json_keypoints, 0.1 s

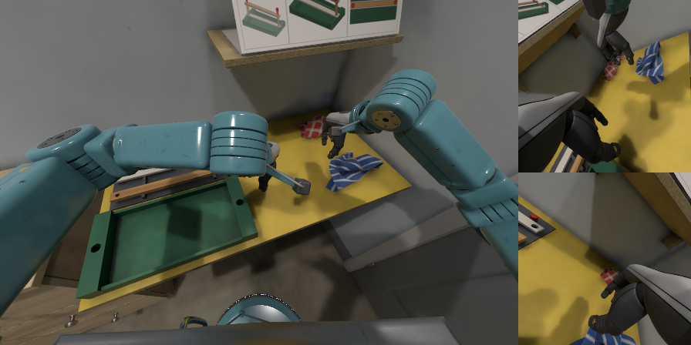R 529 -208 141, 0 0 -100, 100 5 0, 23, tips 15 21 124, 15 73 125, 6 44 75. L 430 -30 140, 0 0 -100, -96 29 0, 23, tips 15 -20 124, 15 -74 126, 6 -44 74. Base. Head -2 52. Camera 183 -3 480, 62 -2 -79, -4 -100 0
{"right": {"points": [529.3, -207.3, 261.1, 508.0, -208.6, 141.1, 550.5, -206.6, 141.1], "thumb": [15.0, 20.5, 124.3], "index": [15.3, 72.6, 125.3], "middle": [6.2, 43.6, 74.6]}, "left": {"points": [430.7, -29.8, 260.2, 409.8, -23.7, 140.2, 451.1, -36.4, 140.2], "thumb": [15.3, -20.3, 124.1], "index": [15.1, -73.6, 125.6], "middle": [6.0, -43.6, 73.9]}, "base": [0.0, 0.0, 0.000], "head": [-0.035, 0.908]}

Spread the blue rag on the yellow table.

{"right": {"points": [527.2, -210.2, 257.6, 508.2, -212.2, 137.6, 546.2, -208.9, 137.6], "thumb": [15.5, 26.0, 123.9], "index": [15.8, 68.1, 124.8], "middle": [6.2, 43.6, 73.7]}, "left": {"thumb": [14.8, -20.2, 124.9], "index": [15.6, -72.9, 125.0], "middle": [6.0, -43.6, 74.0]}, "base": [-0.3, 0.2, 0.000], "head": [-0.035, 0.906]}
